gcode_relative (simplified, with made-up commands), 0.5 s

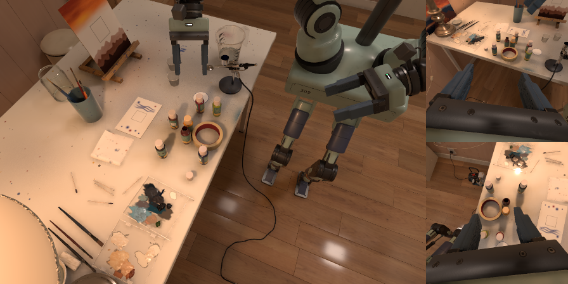R 266 -428 234, 53 23 -82, 40 -92 1, 59. L 249 -67 253, 37 -80 -47, -93 -31 -20, 80. Camera 708 -182 713, -47 -20 -86, -39 92 0

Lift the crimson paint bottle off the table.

T1 G91 G1 X45.6 Y-2.4 Z-78.1 A-4.5 B12.6 C-10.3 S45.3
T2 G91 G1 X5.1 Y-94.5 Z-58.9 A-17.5 B0.4 C-0.8 S71.3
